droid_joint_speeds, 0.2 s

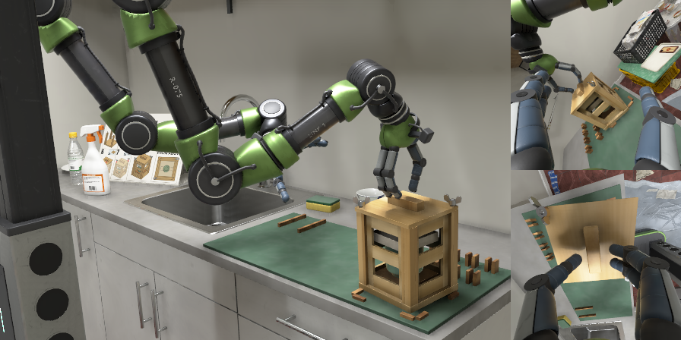R joints 38 11 113 17 -85 154, 483 -498 242, 2 -6 -100, -99 14 -3, 40, tips 0 -29 145, 12 27 146, -12 28 146. L joints -35 24 75 52 -103 -43, 419 -276 264, -29 -95 -14, -51 27 -82, 126, tips 0 75 145, 12 -74 147, -12 -74 147. Torso joints 835. Base. Camera -474 -1132 559, 64 73 -23, 74 -67 -5

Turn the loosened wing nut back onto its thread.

[0.00, -0.11, 0.31, 0.17, -0.41, -0.12, 0.76, 0.000, 0.012, 0.000, 0.000, -0.011, 0.000, 0.000, -0.010, 0.000, 0.00, 0.00, 0.01, 0.00, 0.00, 0.00, 0.00, 0.000, 0.000, 0.000, 0.000, 0.000, 0.000, 0.000, 0.000, 0.000, 0.000, 0.000, 0.000, 0.00]
